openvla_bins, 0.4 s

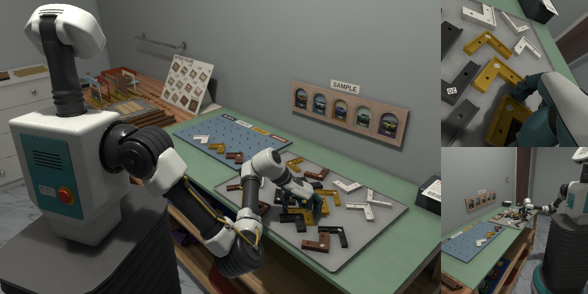R 264 205 1112, 9 88 47, 99 -4 -11, 83, tips 15 -3 124, 24 96 125, 6 96 125, -10 40 66, -22 39 60. Base. Camera 754, -6 -88 -47

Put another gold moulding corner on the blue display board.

128 133 131 128 128 128 183 128 134 128 128 121 128 128 121 128 128 128 128 128 128 128 128 128 128
